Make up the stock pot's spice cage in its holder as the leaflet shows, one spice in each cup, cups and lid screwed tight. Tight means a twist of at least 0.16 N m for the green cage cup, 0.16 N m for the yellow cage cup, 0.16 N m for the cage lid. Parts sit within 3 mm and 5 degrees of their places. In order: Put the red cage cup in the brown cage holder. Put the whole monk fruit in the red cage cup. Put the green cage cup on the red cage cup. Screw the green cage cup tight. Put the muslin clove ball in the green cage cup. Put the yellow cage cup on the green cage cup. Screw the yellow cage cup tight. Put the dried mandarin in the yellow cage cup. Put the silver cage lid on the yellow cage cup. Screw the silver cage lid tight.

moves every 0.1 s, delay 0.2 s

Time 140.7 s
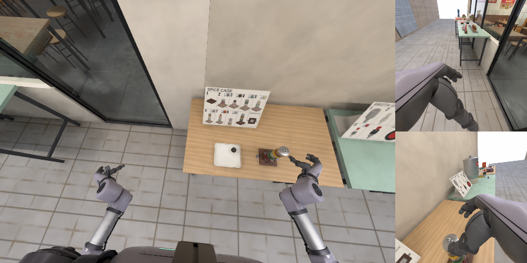C569 R625665278496569573600499507071t515504624i524590625m505590625r489540566l473538559e607619161 L383690268499582558598490515096t515512623i526395624m505394625r484394622l460398603e403629166

R500501500
hold
hold
hold
hold
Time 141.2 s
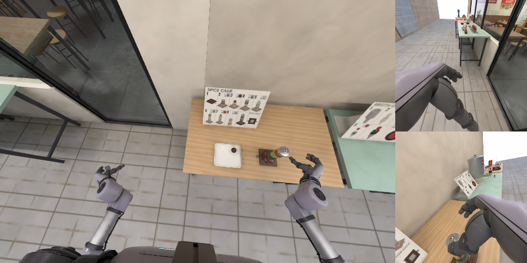C569 R624665278494567574600499509071t515504624i524590625m505590625r489540566l473538559e609618161 L383690268499582558598490515096t515512623i526395624m505394625r484394622l460398603e403630166

hold
hold
hold
hold
hold
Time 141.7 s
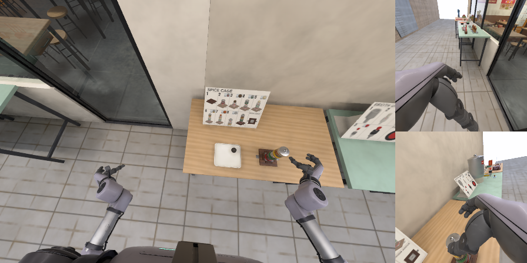C569 R624665278494567574600499509071t515504624i524590625m505590625r489540566l473538559e609618161 L383690268499582558598490515096t515512623i526395624m505394625r484394622l460398603e403630166

done
